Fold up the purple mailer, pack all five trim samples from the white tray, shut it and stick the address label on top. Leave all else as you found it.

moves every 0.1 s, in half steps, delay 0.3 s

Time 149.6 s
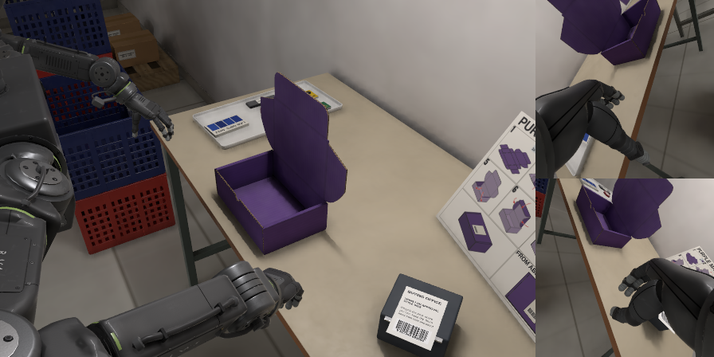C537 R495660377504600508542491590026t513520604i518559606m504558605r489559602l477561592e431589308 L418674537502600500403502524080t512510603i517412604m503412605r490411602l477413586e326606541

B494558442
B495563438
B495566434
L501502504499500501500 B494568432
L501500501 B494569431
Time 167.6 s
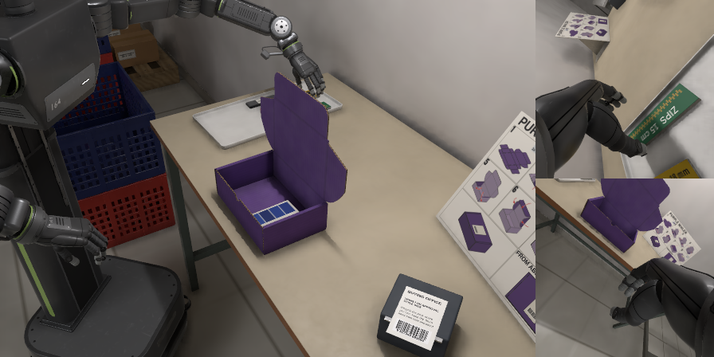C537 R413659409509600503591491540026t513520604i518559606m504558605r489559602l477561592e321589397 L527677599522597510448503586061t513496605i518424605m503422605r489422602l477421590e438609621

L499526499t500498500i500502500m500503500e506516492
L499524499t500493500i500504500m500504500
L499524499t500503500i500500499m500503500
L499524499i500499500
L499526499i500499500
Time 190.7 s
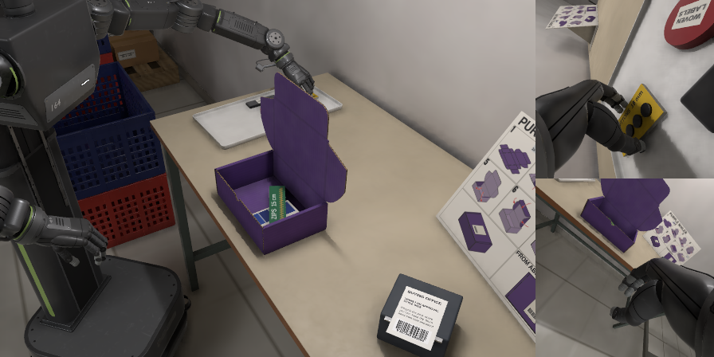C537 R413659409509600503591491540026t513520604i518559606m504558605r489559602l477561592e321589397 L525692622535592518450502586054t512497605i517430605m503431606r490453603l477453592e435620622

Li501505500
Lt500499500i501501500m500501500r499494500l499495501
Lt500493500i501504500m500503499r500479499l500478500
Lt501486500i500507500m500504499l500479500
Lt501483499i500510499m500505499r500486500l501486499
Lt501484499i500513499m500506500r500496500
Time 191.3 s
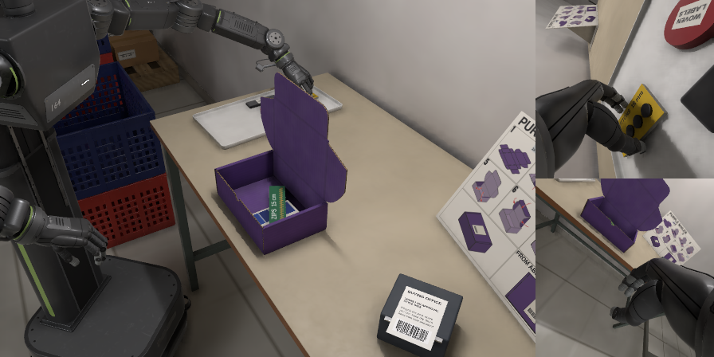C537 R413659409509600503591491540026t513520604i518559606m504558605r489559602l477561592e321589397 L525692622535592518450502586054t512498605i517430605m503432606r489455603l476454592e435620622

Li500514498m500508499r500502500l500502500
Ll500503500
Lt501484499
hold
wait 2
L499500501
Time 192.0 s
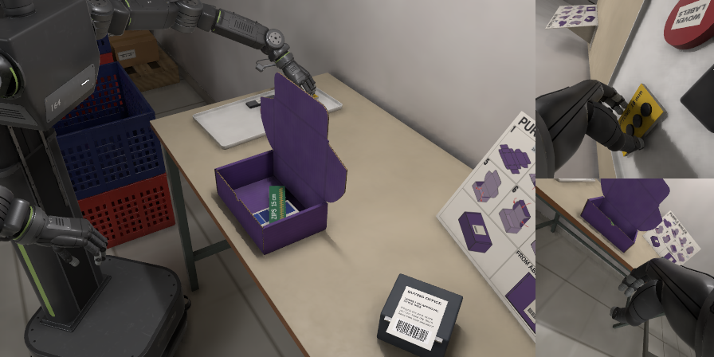C537 R413659409509600503591491540026t513520604i518559606m504558605r489559602l477561592e321589397 L525692622534592519450501586048t512494605i517432605m503434605r489440602l477439592e435620622

L499494501
L499482501
L499460501
L496454501t502484497i500512499m500507499r500503500l500503500
L497464500t501488497i500509499m500508499r500508500l500507500
Lt501491498i500508500m500508500r500509500l500508500
Lt499502502i501498502m500500502r500502500l500503500
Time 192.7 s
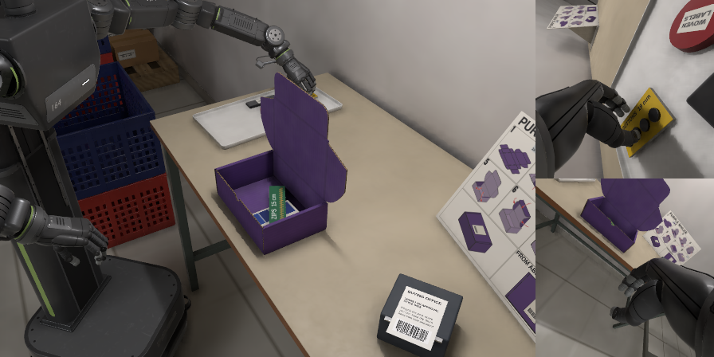C537 R414659409509600503591491540026t513520604i518559606m504558605r489559602l477561592e321589397 L525687622534592519450501586023t513478604i517444604m503441604r490440602l477439592e433617624

Lt499503503i501499502m500502502r500504500l500505500
Lt499502502i501501501m500503501r500505500l500505500
Lt500497500i500504500m500505500r500505500
Lt500494500i500505500m500506500r500505500l500506500
Li500505500m500505500r500505500l500506500
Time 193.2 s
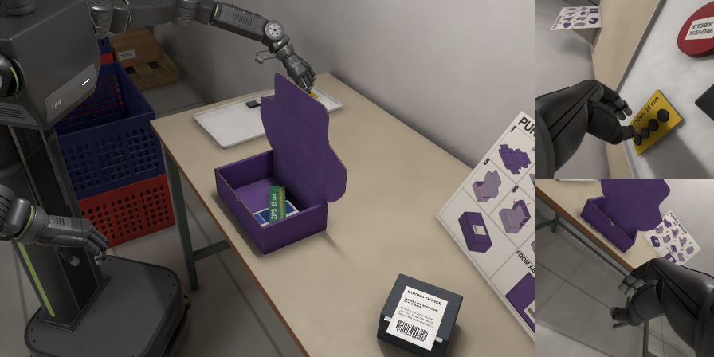C537 R414659409509600503591491540026t513520604i518559606m504558605r489559602l477561592e321589397 L525685622534592519450501586015t513475605i518447605m503448606r489449602l477448592e433616625

Lt500496500i500505500m500506500r500505500
Lt500495500i500505500m500506500r500504500
Lt499500500i500502500m500498500r500497500l500498500
Lt500507500i500491500m500489500r500488500l500489500
L499500501500502500500t500514500i500483501m500485500r500483500l499483500
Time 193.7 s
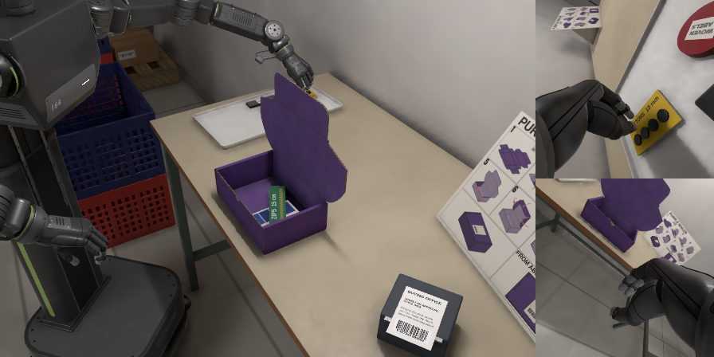C537 R414659409509600503591491540026t513520604i518559606m504558605r489559602l477561592e321589397 L525685622534592519450501586001t513469605i518455605m503456606r489457602l477456592e433616625

L497502503t500518500i500480500m500484500r500482500l500483500
L497504503499502499500t500519500i500481500m500483500r500482500l500483500
L497504503499502499500t500519500i500482499m500482500r500482500l500482499
L497502503499502499500m500485500l500486498
L497502503499504499500i500492499r500492500
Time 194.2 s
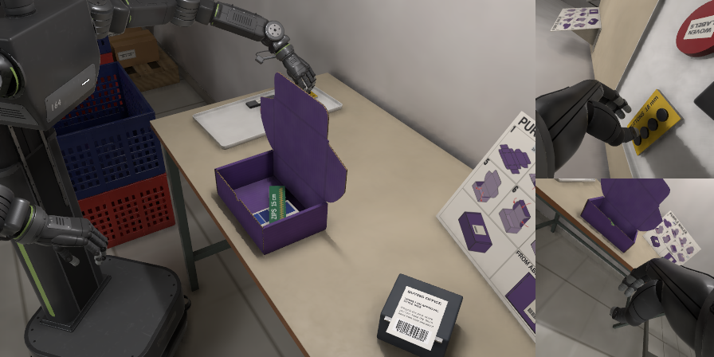C537 R414659409509600503591491540026t513520604i518559606m504558605r489559602l477561592e321589397 L524686622534592518450501587036t513485605i518436606m503438606r489436602l477436592e433616624

L497502503i500497500l501497499
L497504503l500497499
L499502501499502499500
L499502501
L497502503499502499500
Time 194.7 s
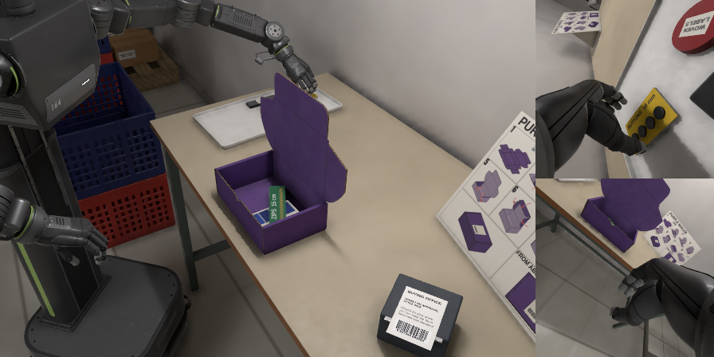C537 R414659409509600503591491540026t513520604i518559606m504558605r489559602l477561592e321589397 L524687623535592517452502588063t513498605i518422605m503423606r489422603l477422591e433617624

hold
L496502501500504500500
L497510500
L497518500
L500522500
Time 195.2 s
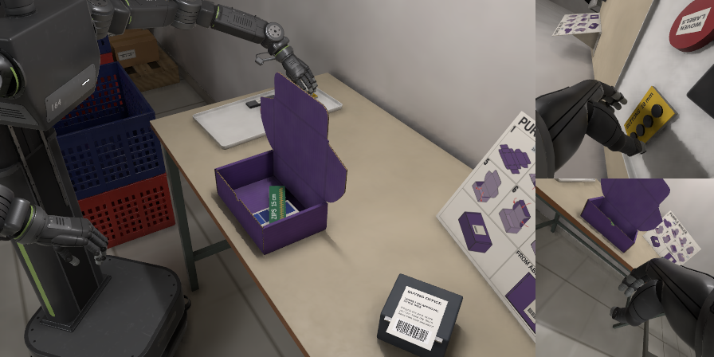C537 R414659409509600503591491540026t513520604i518559606m504558605r489559602l477561592e321589397 L524687623536592516454503589063t513499605i518423605m503423606r489422603l477421590e433618623

L499522501e504524487
L497518500
L497514500
L497508500
hold
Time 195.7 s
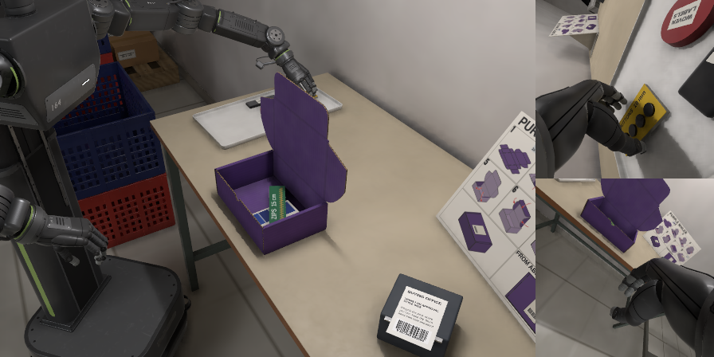C537 R414659409509600503591491540026t513520604i518559606m504558605r489559602l477561592e321589397 L524692623536592515455503589063t513499605i518423605m503423606r489422603l477421590e435622621

L500506500
hold
Lt502500500
Li500501500m500501500r500501500l500502501
Lt501496500i500504500m500505500r500504500l500505501
hold
Li500505500m500505500r500504500l500504501
Lt502495500i501505500r500504500l500502500
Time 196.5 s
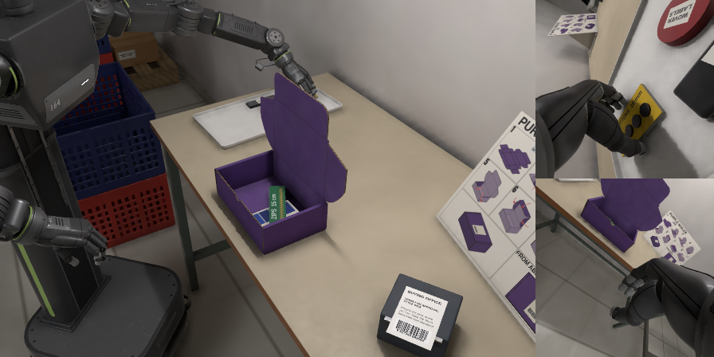C537 R413659409509600503591491540026t513520604i518559606m504558605r489559602l477561592e321589397 L524692623536592515454503589063t511499605i517423605m503423606r489423603l477422591e435623620

Lt502495500i501506500
hold
Lt502497500i500502500m500501499
Lt502488500i500507500m500504499
Lt502480499i500511500m500505499
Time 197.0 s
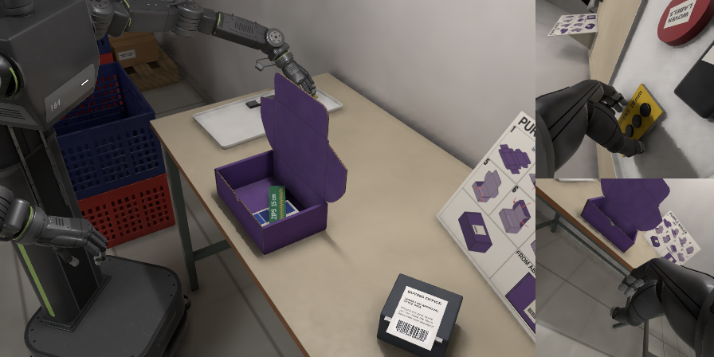C537 R413659409509600503591491540026t513520604i518559606m504558605r489559602l477561592e321589397 L524692623536592515454503589057t511497604i517425605m503429606r489429603l477428592e435623620

Lt503476498i500514500m500506499
Lt503486499i501508500m500504500r500506500l500506500
Lt502494500i501506500r500508500l500507500
Lt502497500i501505500m500504500
Lt502498500i501504500m500503500
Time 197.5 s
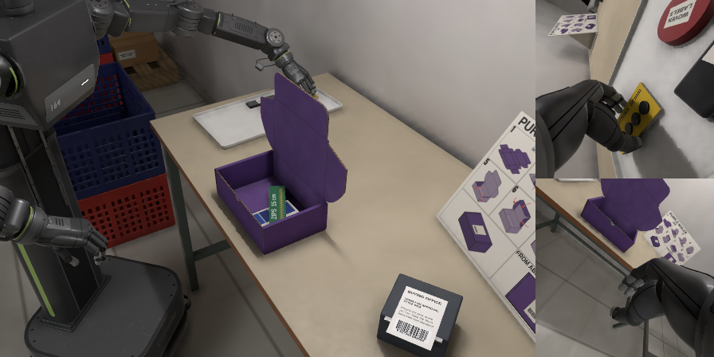C537 R413659409509600503591491540026t513520604i518559606m504558605r489559602l477561592e321589397 L524692623537592515454503589048t511491604i517428605m503431605r489429603l477428591e435623620

Lt502498500i501503500
Li501502500
Lt502498500
Lm500501500
L499504501t502499500
L499502501i500501500
L499498501
L497496503
L499490501
L497486500
